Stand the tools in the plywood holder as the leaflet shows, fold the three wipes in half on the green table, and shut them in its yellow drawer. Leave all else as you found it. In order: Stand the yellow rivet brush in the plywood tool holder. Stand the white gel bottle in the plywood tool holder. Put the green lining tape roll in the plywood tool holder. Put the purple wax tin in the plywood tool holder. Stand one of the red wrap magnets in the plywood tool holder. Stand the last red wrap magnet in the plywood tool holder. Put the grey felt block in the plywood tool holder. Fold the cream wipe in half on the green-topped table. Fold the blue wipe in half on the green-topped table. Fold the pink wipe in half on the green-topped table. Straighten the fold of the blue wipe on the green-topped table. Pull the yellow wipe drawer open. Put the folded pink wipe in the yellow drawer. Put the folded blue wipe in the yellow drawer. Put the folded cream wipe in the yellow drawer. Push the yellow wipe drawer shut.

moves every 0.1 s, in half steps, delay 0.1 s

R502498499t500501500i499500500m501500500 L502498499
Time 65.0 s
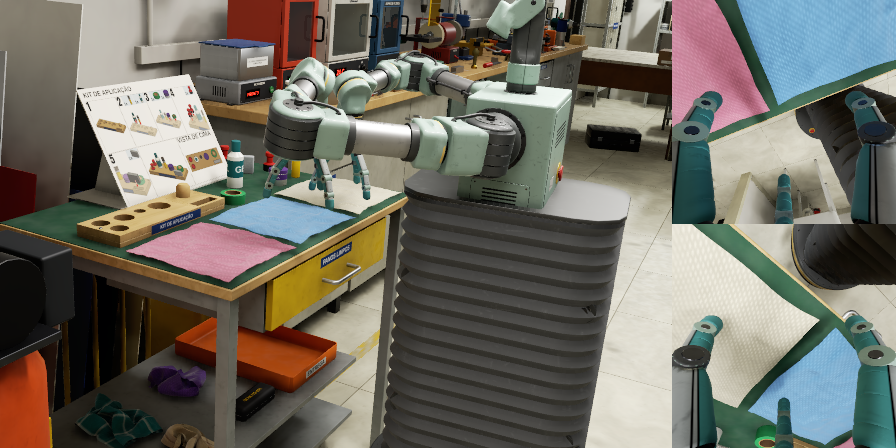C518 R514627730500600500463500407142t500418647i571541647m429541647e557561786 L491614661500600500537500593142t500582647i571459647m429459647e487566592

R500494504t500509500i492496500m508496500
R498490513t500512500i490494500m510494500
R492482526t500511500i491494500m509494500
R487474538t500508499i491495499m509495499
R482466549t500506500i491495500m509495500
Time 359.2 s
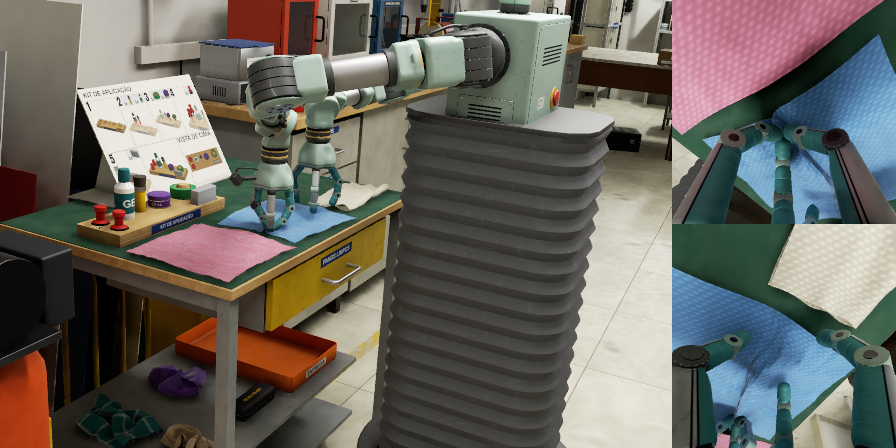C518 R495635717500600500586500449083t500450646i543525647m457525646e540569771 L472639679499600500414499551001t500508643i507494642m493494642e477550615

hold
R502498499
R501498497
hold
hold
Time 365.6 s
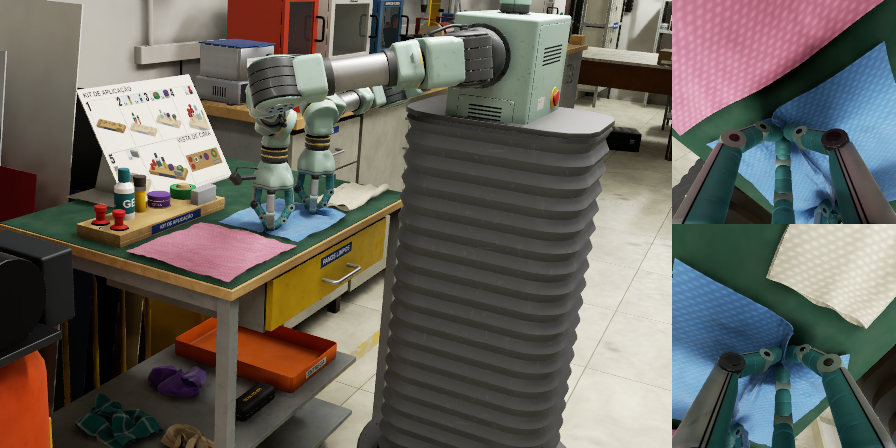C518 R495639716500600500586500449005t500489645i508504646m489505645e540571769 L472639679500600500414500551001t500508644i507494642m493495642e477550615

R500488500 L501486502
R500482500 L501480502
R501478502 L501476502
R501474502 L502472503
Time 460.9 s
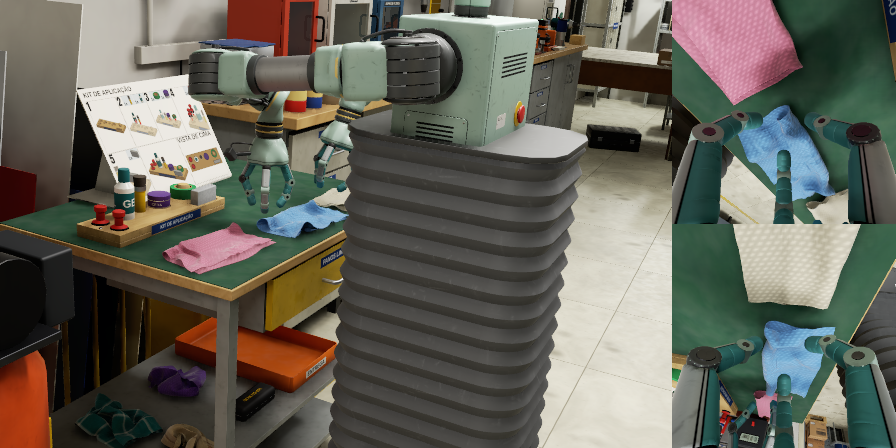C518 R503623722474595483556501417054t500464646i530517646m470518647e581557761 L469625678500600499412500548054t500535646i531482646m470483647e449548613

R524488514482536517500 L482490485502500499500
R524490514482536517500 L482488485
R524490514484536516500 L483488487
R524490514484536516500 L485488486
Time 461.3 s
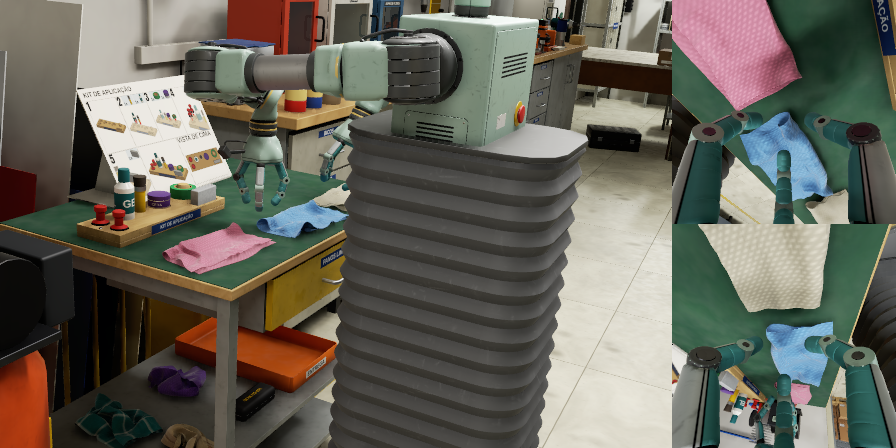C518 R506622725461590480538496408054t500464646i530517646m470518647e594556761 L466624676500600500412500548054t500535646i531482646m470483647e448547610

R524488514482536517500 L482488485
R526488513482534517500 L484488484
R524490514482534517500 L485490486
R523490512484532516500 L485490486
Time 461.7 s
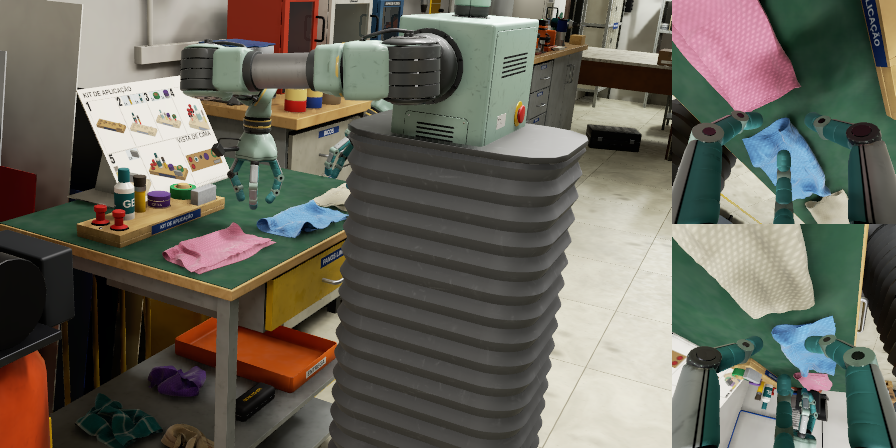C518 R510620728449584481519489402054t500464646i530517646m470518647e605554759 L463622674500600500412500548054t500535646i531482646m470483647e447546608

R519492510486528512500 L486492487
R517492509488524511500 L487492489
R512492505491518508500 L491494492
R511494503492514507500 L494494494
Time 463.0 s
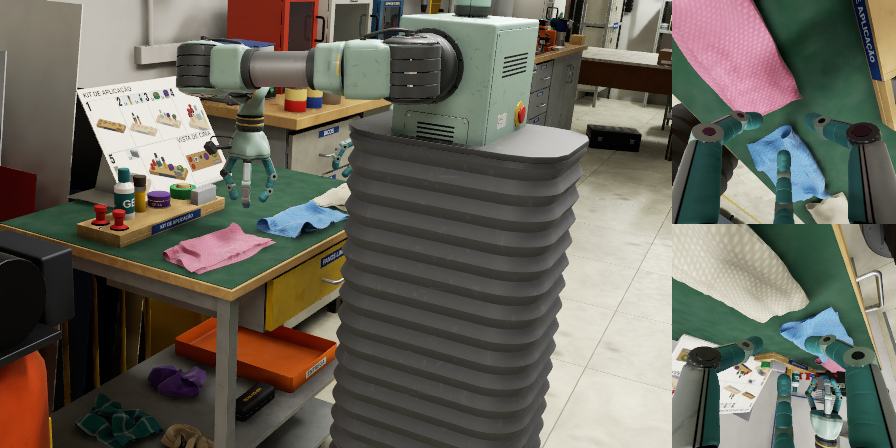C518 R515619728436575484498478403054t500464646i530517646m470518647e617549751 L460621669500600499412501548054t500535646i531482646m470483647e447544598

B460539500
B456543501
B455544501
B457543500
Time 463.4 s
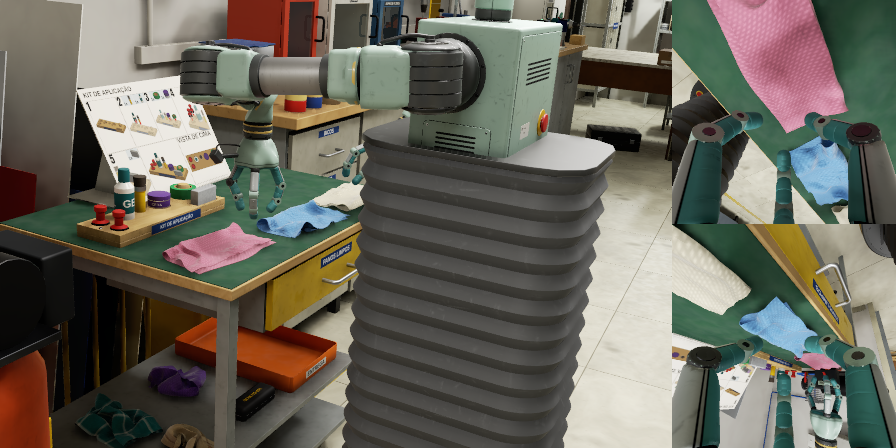C518 R522618703436575485498479402054t500464646i530517646m470518647e624549727 L467620644500600500412500548054t500535646i531482646m470483647e455544574

B461539500
B467533500
B475524500
L501500502 B485514500
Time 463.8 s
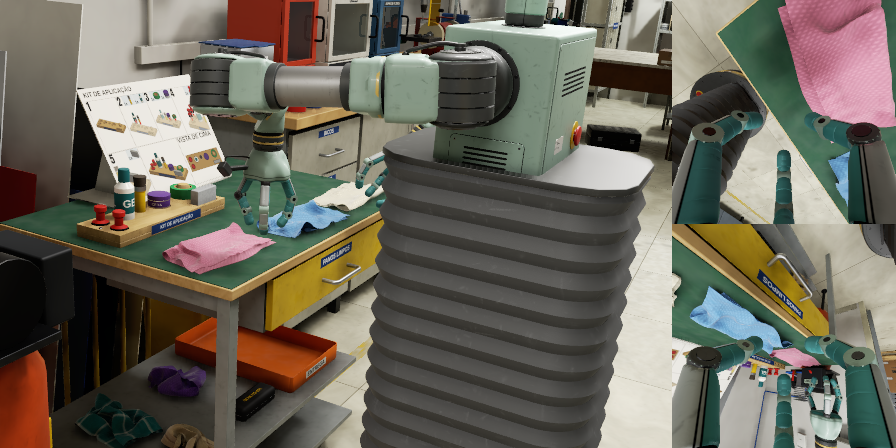C518 R528618682436575485498479402054t500464646i530517646m470518647e630549708 L474620623500600500412500548054t500535646i531482646m470483647e461544556

hold
hold
hold
hold
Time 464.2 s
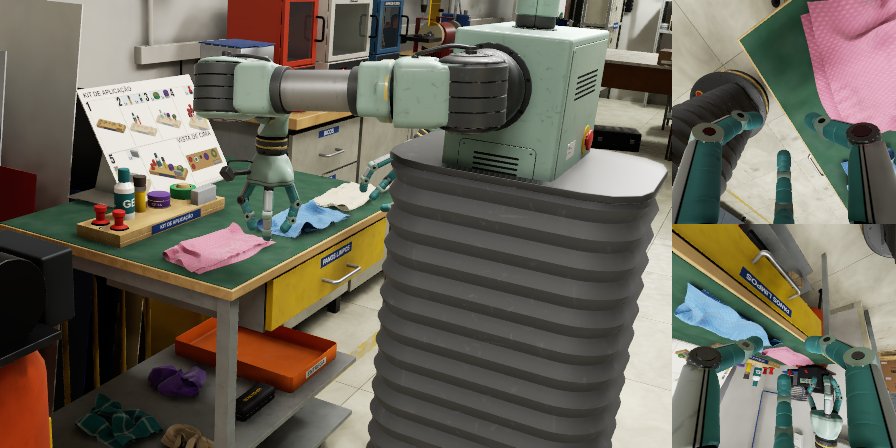C518 R529618679436575485498478402054t500464646i530517646m470518647e630549706 L475621621500600500412500548054t500535646i531482646m470483647e461545554

hold
hold
hold
hold
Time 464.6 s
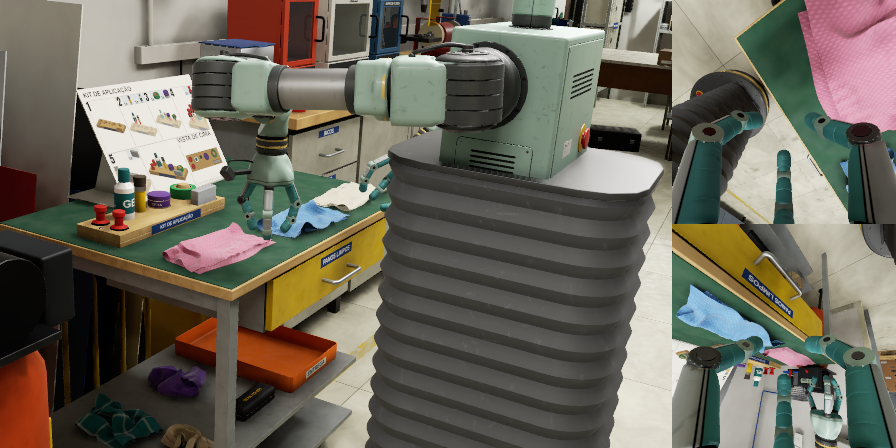C518 R529618680436575485498478402054t500464646i530517646m470518647e630549707 L475621621500600500412500548054t500535646i531482646m470483647e461544554

hold
hold
hold
hold
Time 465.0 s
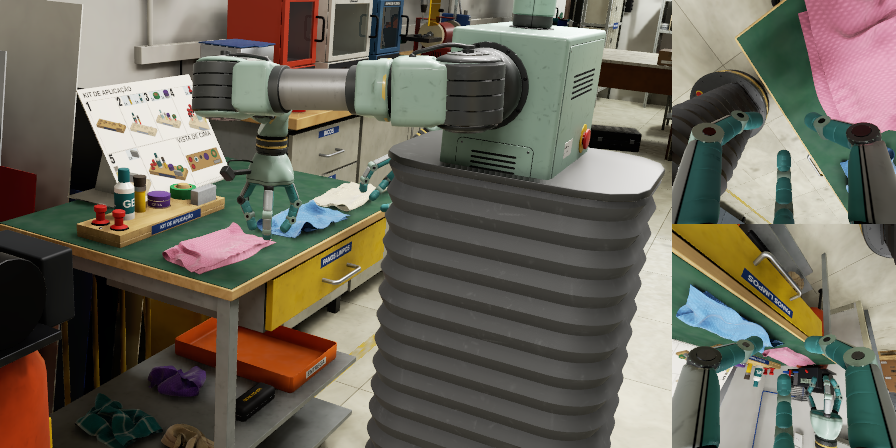C518 R529618680436575485498478402054t500464646i530517646m470518647e630549706 L475621621500600500412500548054t500535646i531482646m470483647e461544554

R500504496t500502500i498499500m502498500
R501514497t500505500i496498500m505497500
R499530498
R499540498t500505500i496498500m505497500
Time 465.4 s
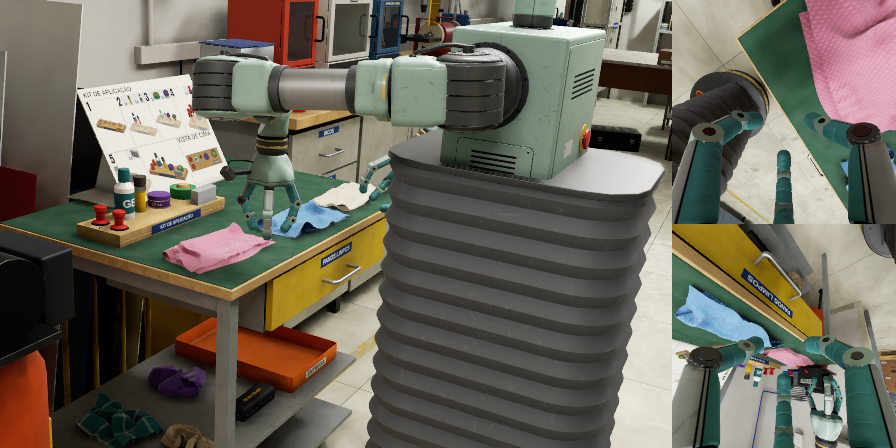C518 R529619680436575485498478402051t500466646i529517646m471516647e630549706 L475621621500600500412500548054t500535646i531482646m470483647e461544554

R499552498t500505500i496498500
R497562499t500501500i498499500m503499499
R496572498500502500500t500507498i491494497m510494496
R497578499t500502499i498499499m503498499
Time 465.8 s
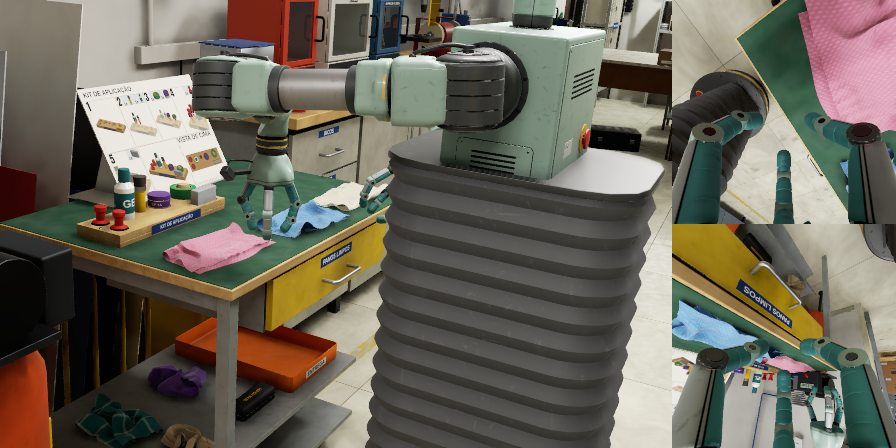C518 R529628680436575484498478402040t500472646i525514646m476514647e628554706 L475621621500600500412500548054t500535646i531482646m470483647e461544554

R495582499t500507498i492495497m508495497
R495582499t500498501i503502502m495503502
R492580498e473556490
R491574496503502501500e471552489
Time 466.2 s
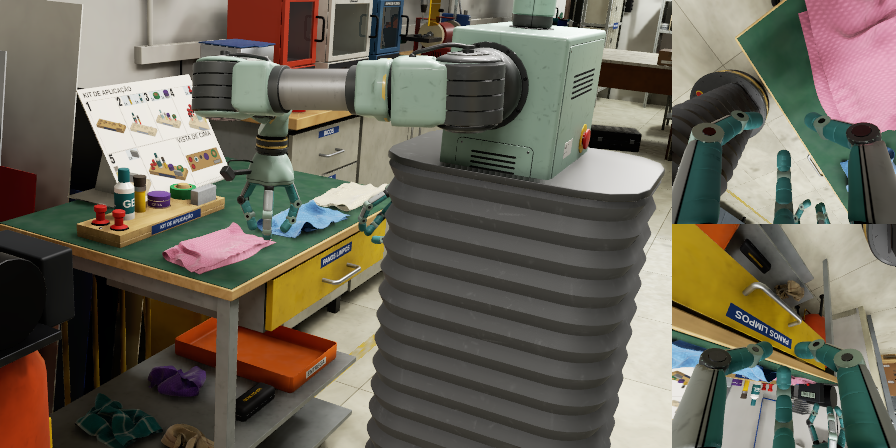C518 R528641680436575485497478403027t500477645i519511644m482510644e625563705 L475621621500600500412500548054t500535646i531482646m470483647e461544554

R488564495e473546490
R487552494e477542488
R488540495
R491526496
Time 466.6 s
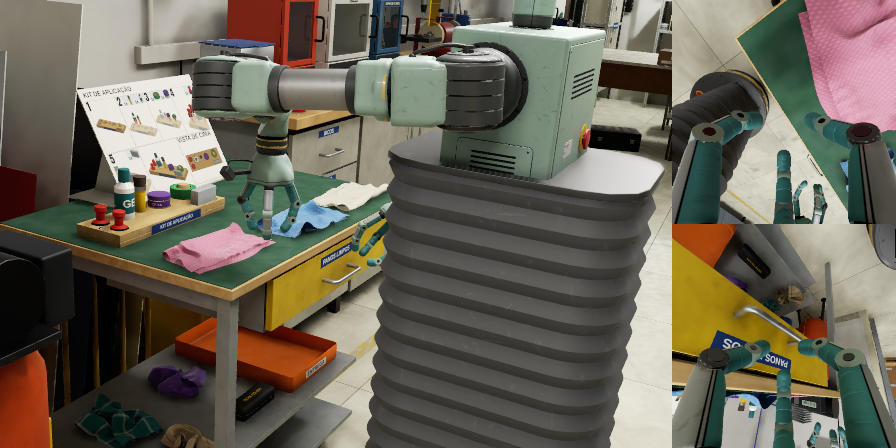C518 R526653680436575486497479402037t500474646i523513647m477513646e621571703 L475621621500600500412500548054t500535646i531482646m470483647e461544554

R495514496
R498506497
hold
hold
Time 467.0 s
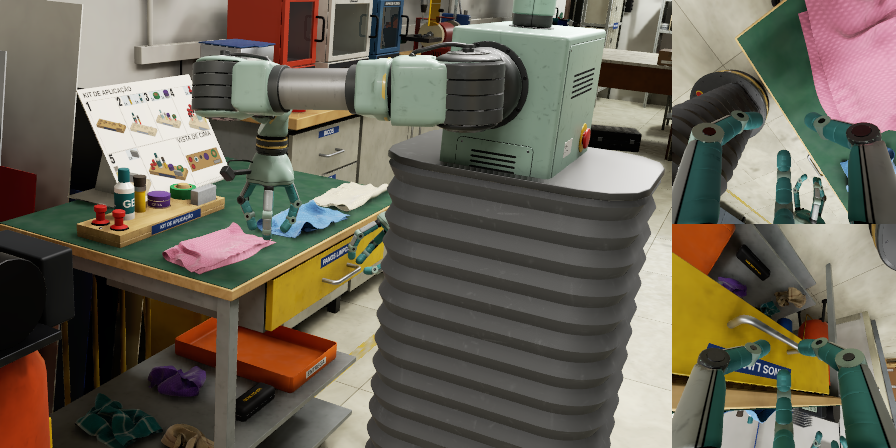C518 R524657680435575486496479402037t500473646i523513647m477513646e620574702 L475621621500600500412500548054t500535646i531482646m470483647e461544554

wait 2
R498496497
R494498494
R492498493
R489500493
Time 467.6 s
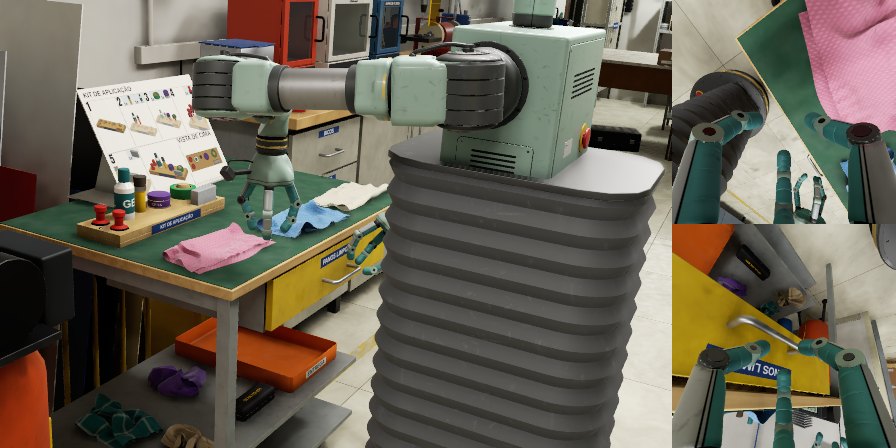C518 R524657680436575486496479402037t500473646i523513647m476513646e619574702 L475621621500600500412500548054t500535646i531482646m470483647e461544554

R487500494
R487500494
R487500494
R487500494
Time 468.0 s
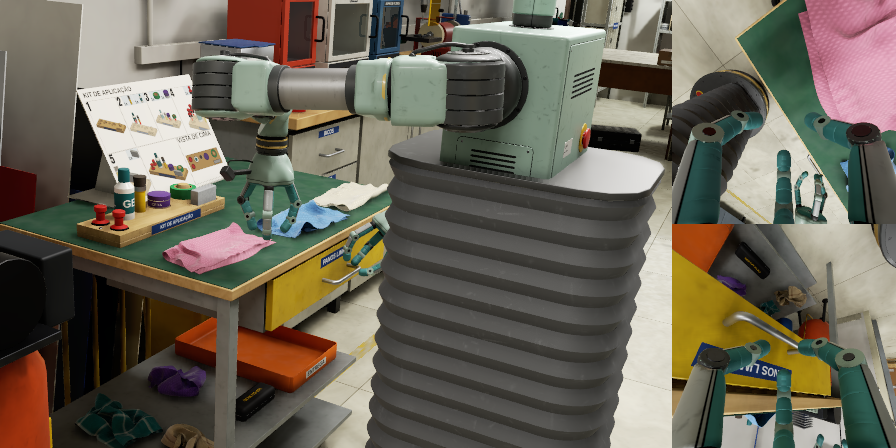C518 R522658679435575486496479402037t500473646i523513647m476513646e618576701 L475621621500600500412500548054t500535646i531482646m470483647e461544554

R487502494
R487502494
R487504494498500501500
R489504493
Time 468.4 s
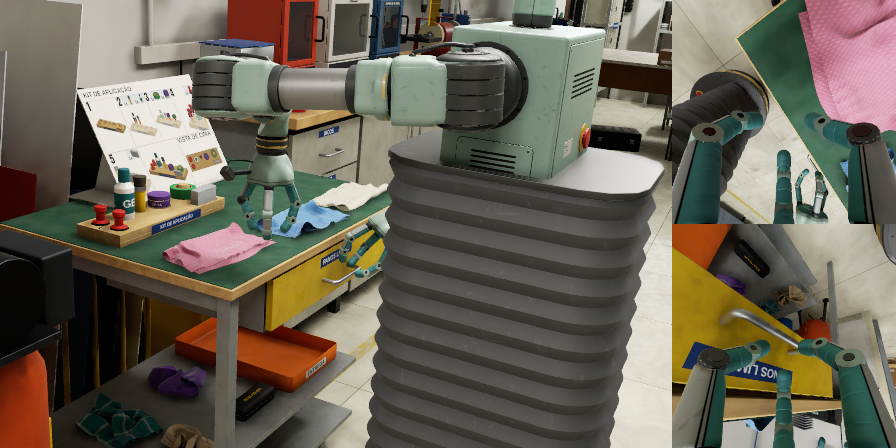C518 R519659678436575486496479402037t500473646i523513647m476513646e616577701 L475621621500600500412500548054t500535646i531482646m470483647e461544554

R489504493
R492504493
R492506493
R493508495
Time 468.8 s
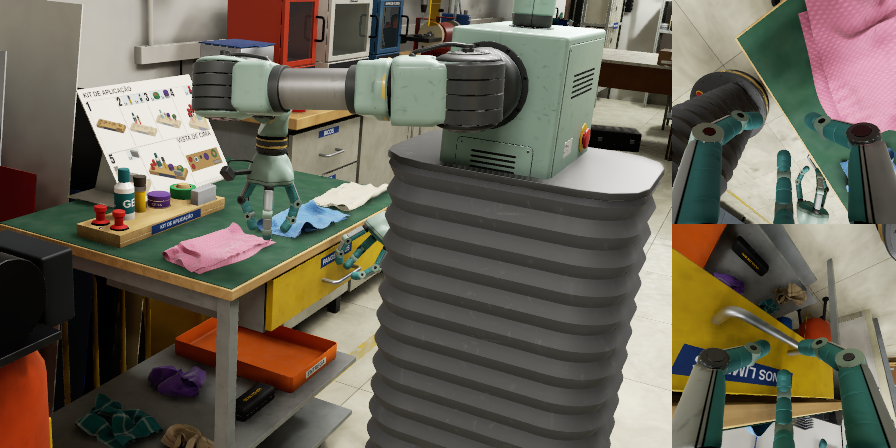C518 R517660678435575485497478403037t500473646i523513647m476513646e614579701 L475621621500600500412500548054t500535646i531482646m470483647e461544554

R493510492
R494510494
R497512495
R498512497
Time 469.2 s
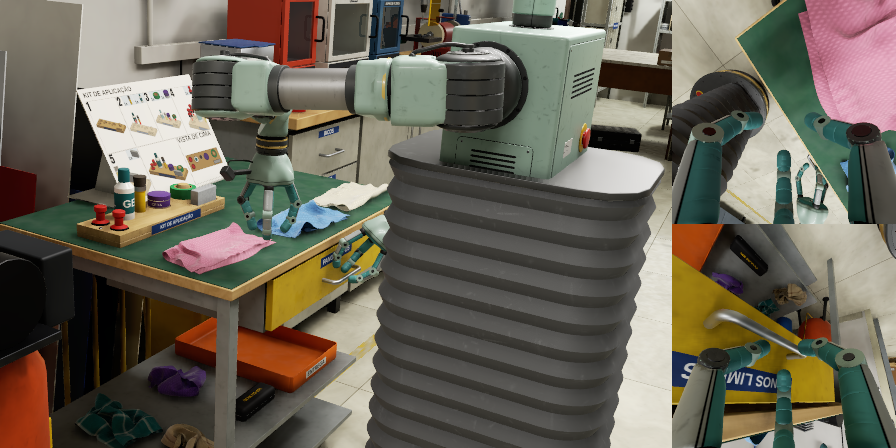C518 R516662677435575485497478403037t500473646i523513647m476513646e613581700 L475621621500600500412500548054t500535646i531482646m470483647e461544554

R499512494
R499510494
R499510494
R500512496
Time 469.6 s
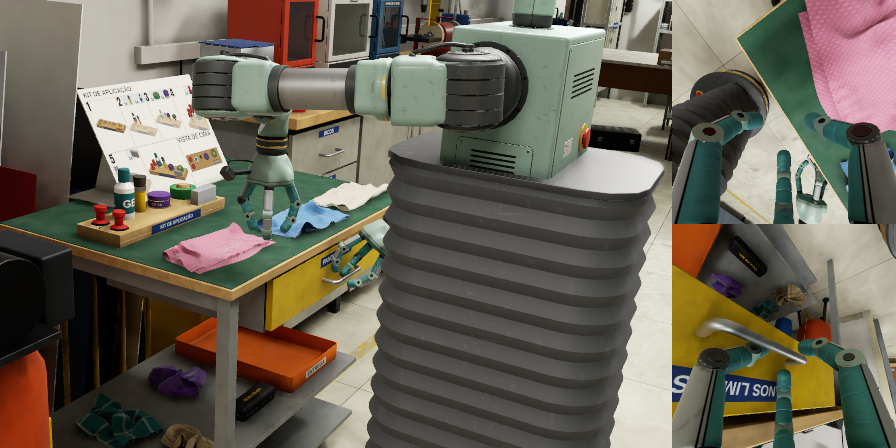C518 R516664677435575485497478403037t500473646i523513647m476513646e612583699 L475621621500600500412500548054t500535646i531482646m470483647e461544554

R500510496
R500508496
R500506496
hold
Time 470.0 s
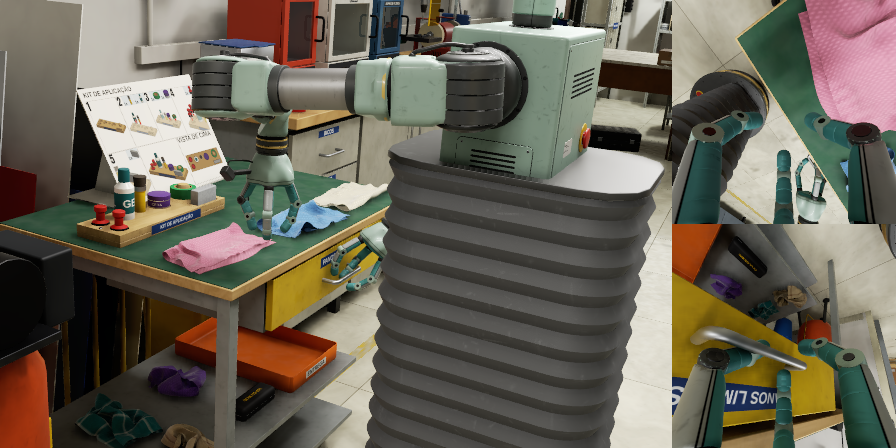C518 R515666676435575485497478402038t500473646i523513647m476513646e611584698 L475621621500600500412500548054t500535646i531482646m470483647e461544554

R502500496
Rt500500501
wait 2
R501498497t500506500i496497500m504498500
R499496498t500507499
Rt500507499i495497500m504498500
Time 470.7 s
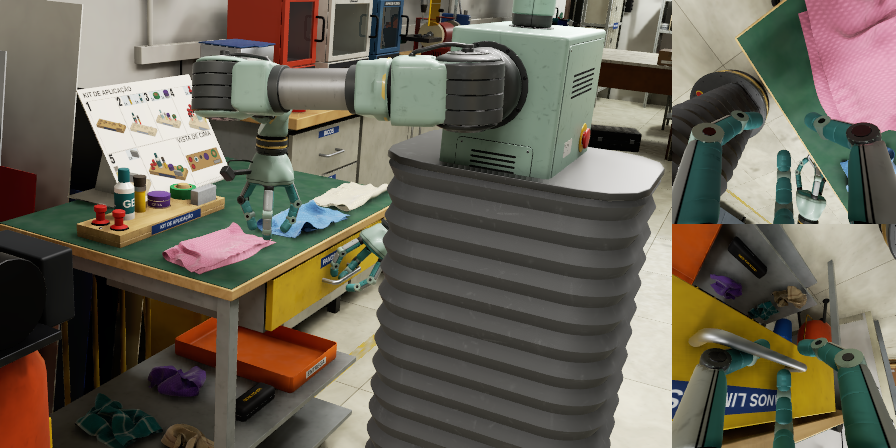C518 R515667677435575485497478402035t500474647i522512647m478513646e611584698 L475621621500600500412500548054t500535646i531482646m470483647e461544554

R498494497t500507499i495498500m504498500
Rt500506499i495498500m504498500
Rt500506500i495497500m504498500
Rt500506500i495497500m504497500
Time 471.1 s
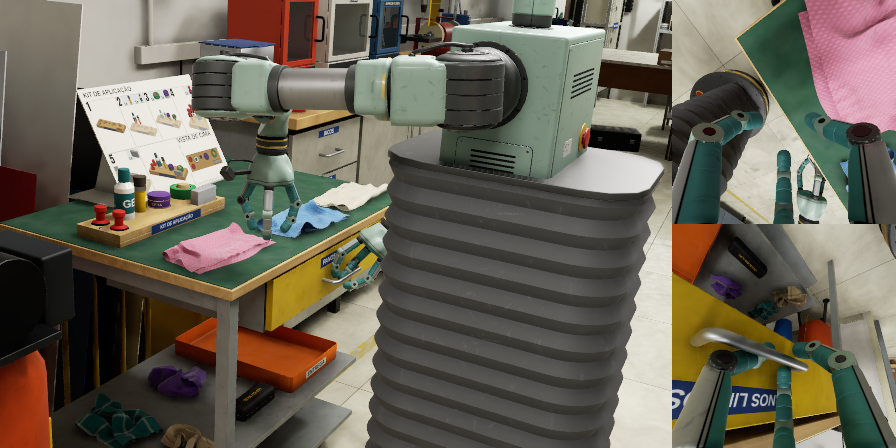C518 R515666677435575485497478403022t500481647i516509647m483510647e611584698 L475621621500600500412500548054t500535646i531482646m470483647e461544554

Rt500506500i495497500m504497500
Rt500507499i495497500m504497500
Rt500508499i499500499m504498500
Rt500508499m505498500
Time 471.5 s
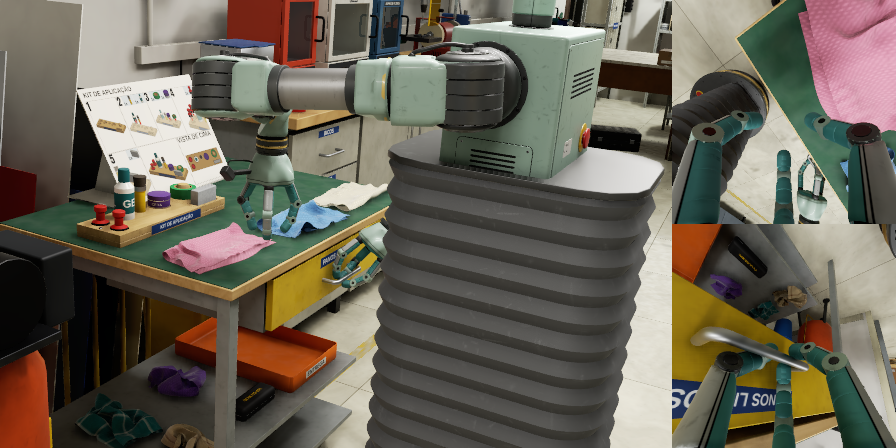C518 R515666677435575485497478403014t500484648i513507648m487507647e611584698 L475621621500600500412500548054t500535646i531482646m470483647e461544554

Rt500508499m505498500
Rt500509498m505497500
Rm505497500
Rt500507498m505497500
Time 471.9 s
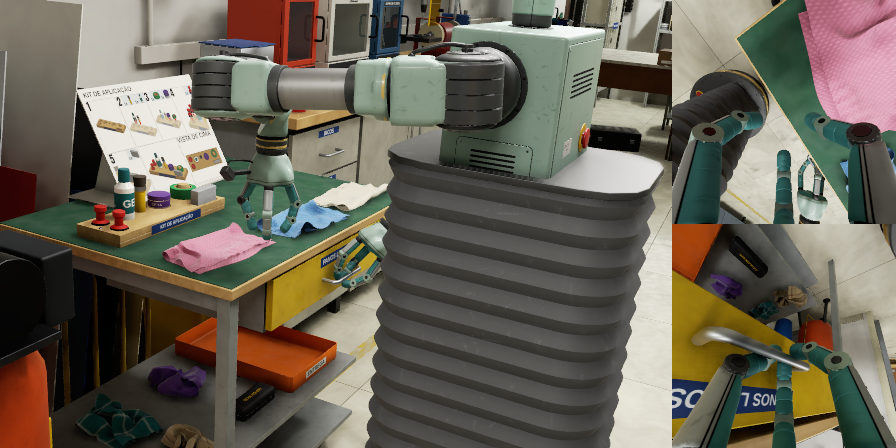C518 R514666677435575485497478402008t500489648i514508647m492505647e611584698 L475621621500600500412500548054t500535646i531482646m470483647e461544554

R503496494t500507496i494497497m504497497
Rt500513493i486492493m511493492
Rt500519489i479488487m518490486
Rt500519489i478488486m518489486
Rm517489486
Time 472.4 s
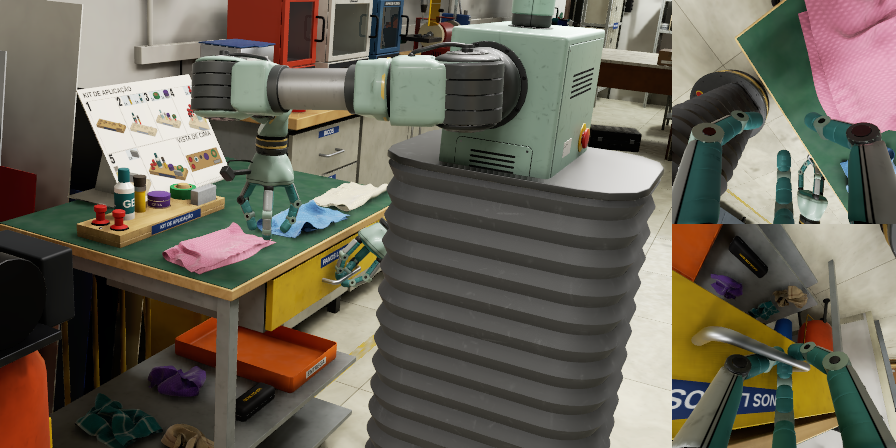C518 R514667677435575485497478402000t500493647i512504646m497504645e610584698 L475621621500600500412500548054t500535646i531482646m470483647e461544554

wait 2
R507494492
R510494490
R515494487
R523494484
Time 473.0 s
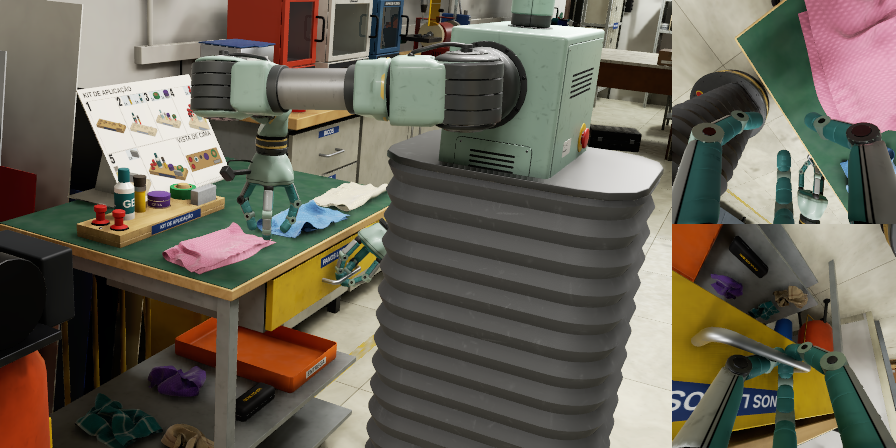C518 R514667677435575486497478402000t500494646i511503645m498504645e611584698 L475621621500600500412500548054t500535646i531482646m470483647e461544554

R532494479
R541494474
R546494471
R549494469
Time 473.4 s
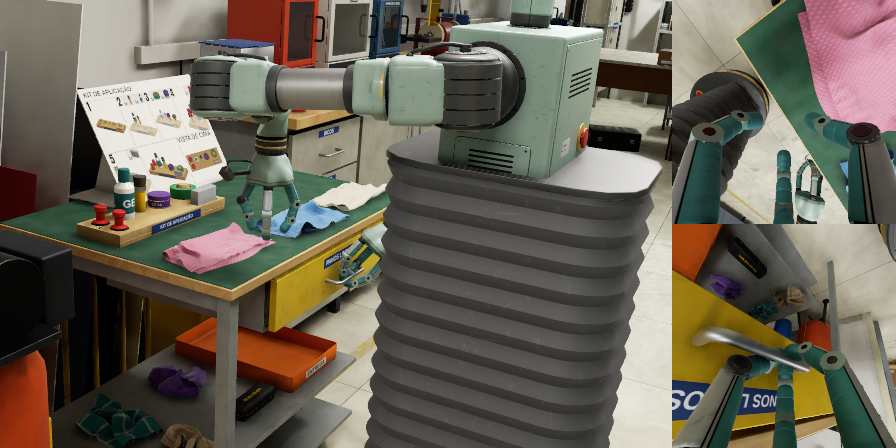C518 R517667676435575486497479402000t500493646i511503645m497503645e613585697 L474621621500600500412500548054t500535646i531482646m470483647e461544554

R549494469
R551494468
R551494468
R551494468
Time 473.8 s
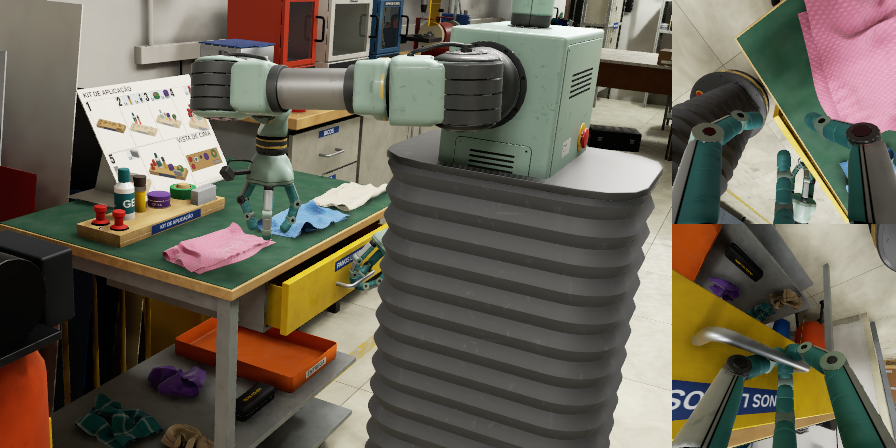C518 R524667672435575486497479402000t500493646i511503645m497503645e621585695 L475621621500600500412500548054t500535646i531482646m470483647e461544554

R551494468
R551494468
R551494468
R551494468
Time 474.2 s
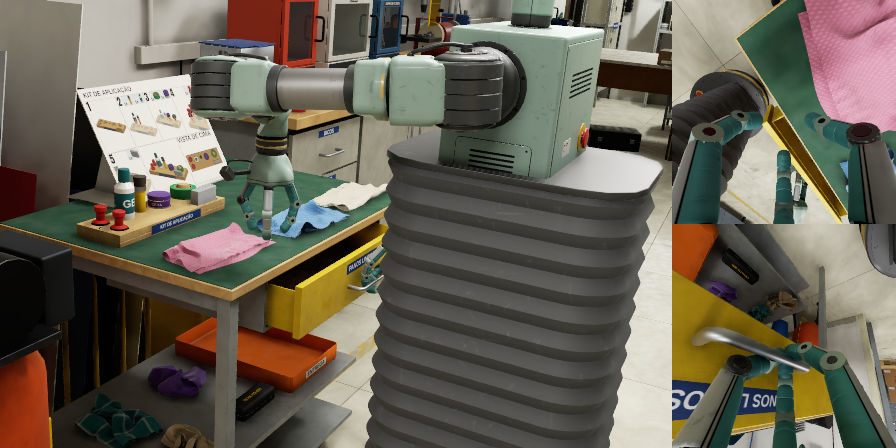C518 R530667668435575486497479402000t500493646i511503645m497503645e627585693 L475621621500600500412500548054t500535646i531482646m470483647e461544554

R551494468
R551494468
R551494468
R551494468
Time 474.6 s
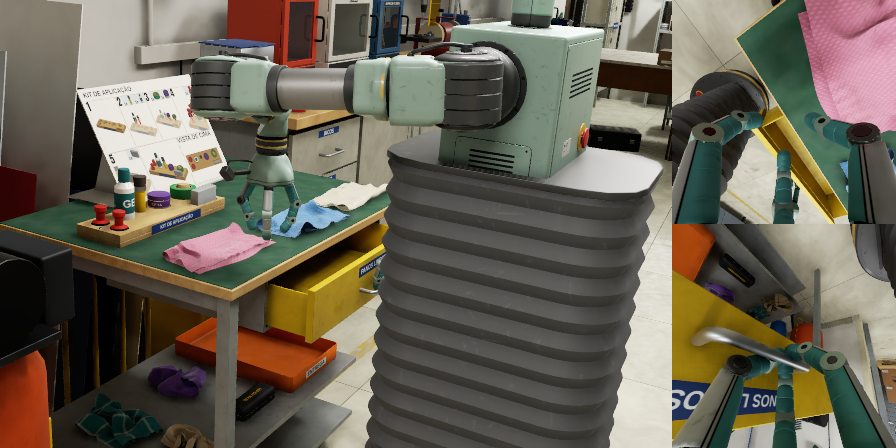C518 R537667665435575486497479402000t500493646i511503645m497503645e634586689 L475621621500600500412500548054t500535646i531482646m470483647e461544554

R551494468
R551494468
R551494468
R549494469499500498500
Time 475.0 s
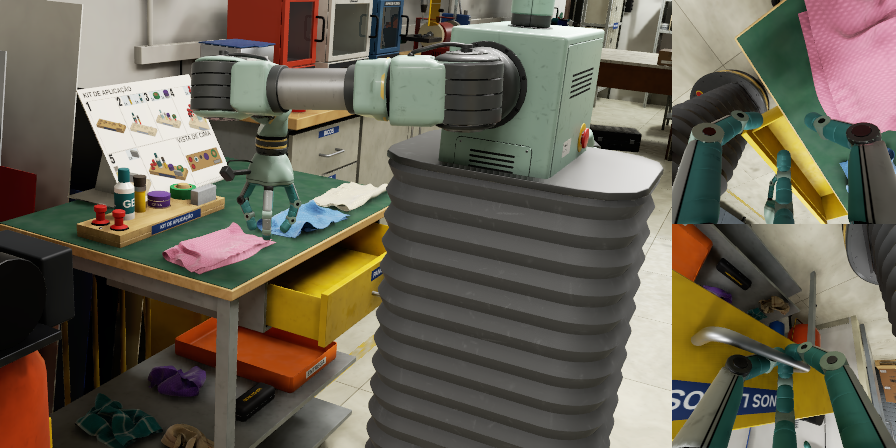C518 R543667661435575486497479402000t500493646i511503645m497503645e642587684 L475621621500600500412500548054t500535646i531482646m470483647e461544554

R546494471
R541494474
R535494477
R528494481
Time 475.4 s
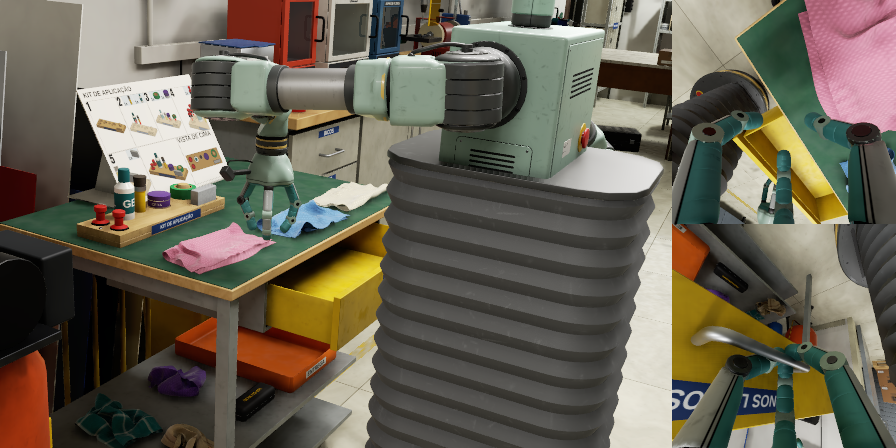C518 R548667659436575485498479402000t500493646i511503645m497503645e646587681 L475621621500600500412500548054t500535646i531482646m470483647e461544554

R523494484
hold
hold
hold
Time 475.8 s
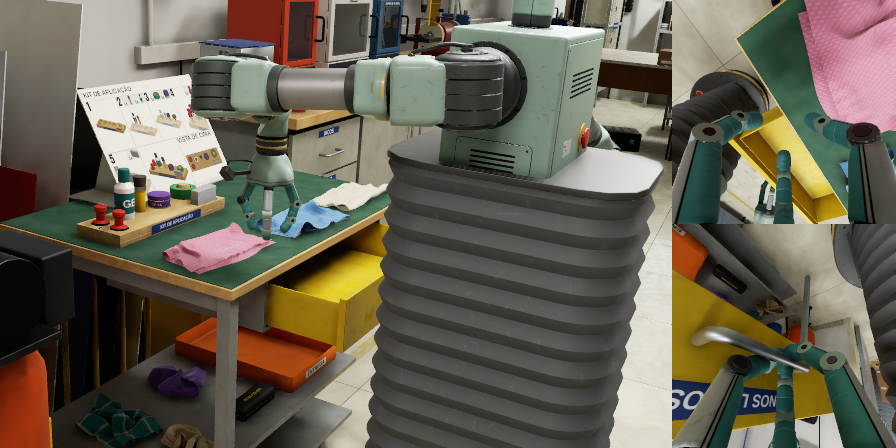C518 R551667657436575485498479402000t500493646i511503645m497503645e648587679 L475621621500600500412500548054t500535646i531482646m470483647e461544554

hold
R512494489e509500495
R516494488e513502490
R520494486e515500487
R523494484e517498486
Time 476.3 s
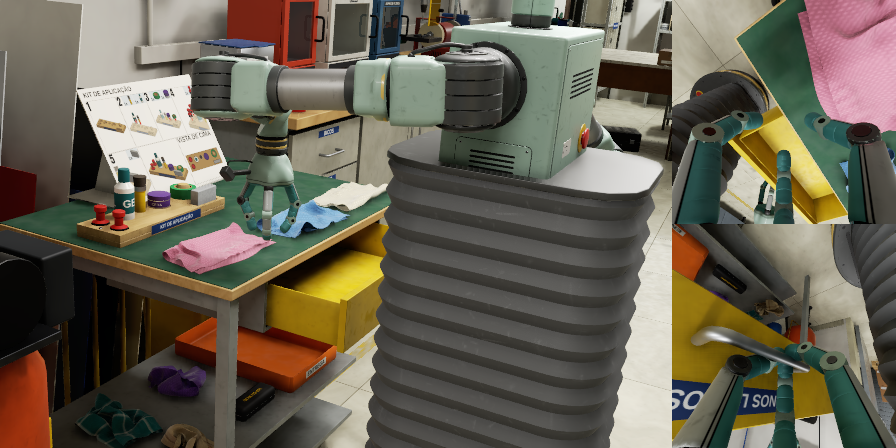C518 R551667657436575485498479402000t500493646i511503645m497503645e650588678 L475621621500600500412500548054t500535646i531482646m470483647e461544554

R525494483e518496487
R525494483e518498487
R525494483e518496487
R525494483e518496487
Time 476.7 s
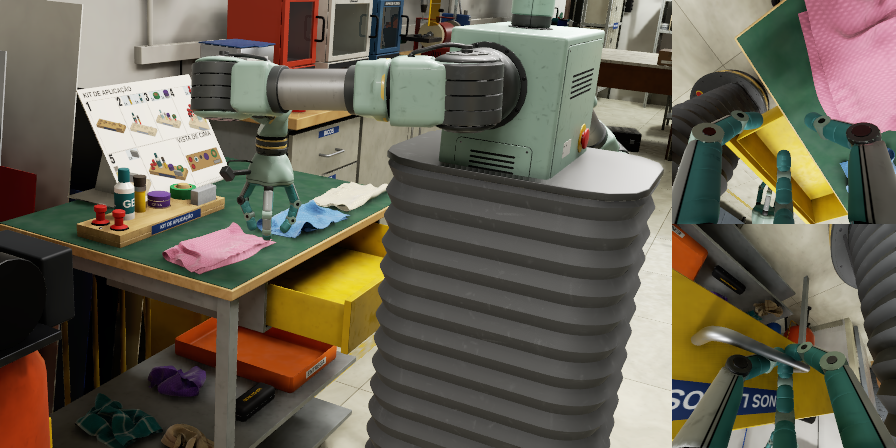C518 R553667656436575485498479402000t500493646i511503645m497503645e651587677 L475621621500600500412500548054t500535646i531482646m470483647e461544554

R525494483e516494488
R525494483e516494488
R525494483e516496488
R525494483e517496486
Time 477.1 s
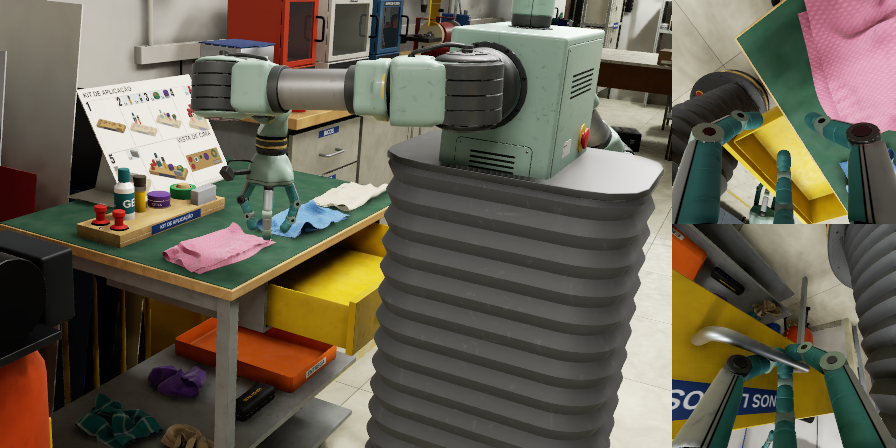C518 R556667655436575485498479402000t500493646i511503645m497503645e654587674 L475621621500600500412500548054t500535646i531482646m470483647e461544554

R525494483e517496486
R525494483e517496486
R525494483e519496485
R525494483e517496486
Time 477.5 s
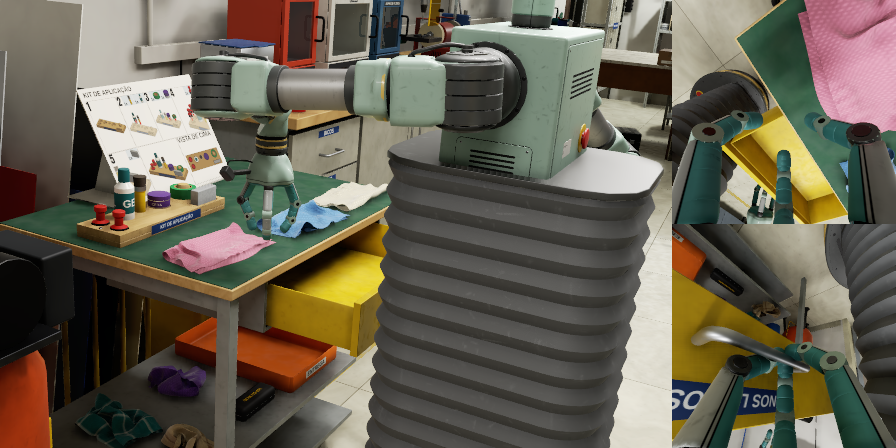C518 R558667654436575485498479402000t500493646i511503645m497503645e656587672 L475621621500600500412500548054t500535646i531482646m470483647e461544554

R525494483e517494486
R525494483e515494487
R525494483e515494487
R523494484e515494487
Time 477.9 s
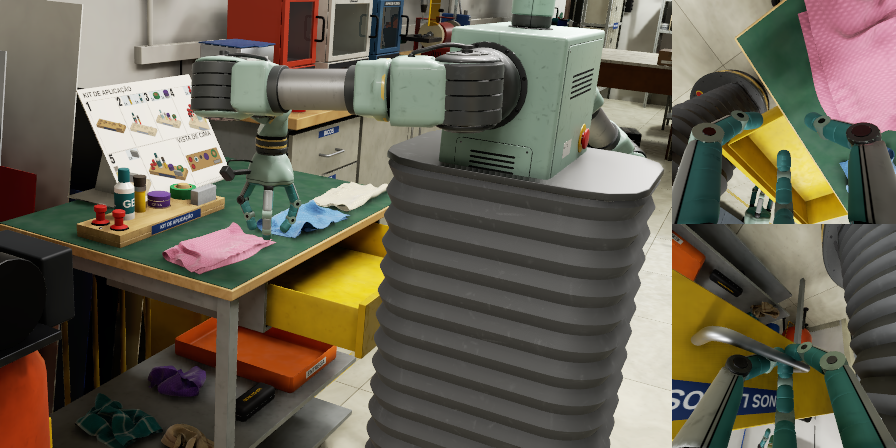C518 R560667652436575485498479402000t500493646i511503645m497503645e658587670 L475621621500600500412500548054t500535646i531482646m470483647e461544554

R523494484e515494487
R523494484e515494487
R525494483e517494486
R525494483e516494484
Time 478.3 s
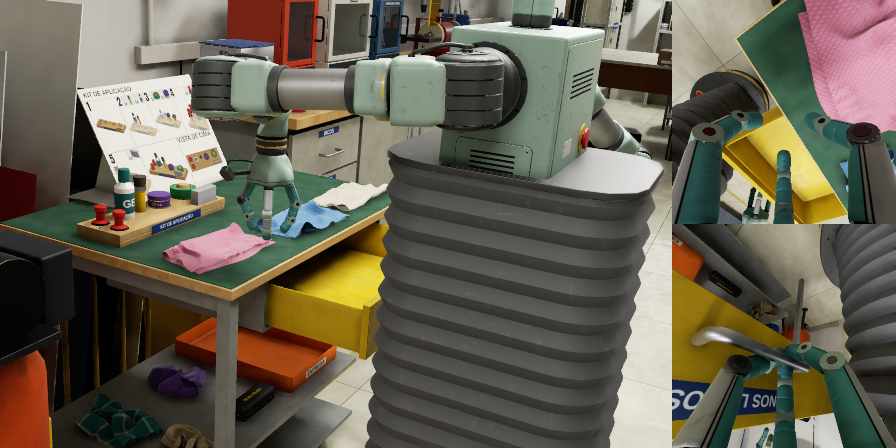C518 R562667651436575485498479402000t500493646i511503645m497503645e660586668 L475621621500600500412500548054t500535646i531482646m470483647e461544554

R523494484e516496484
Re512496489
hold
hold
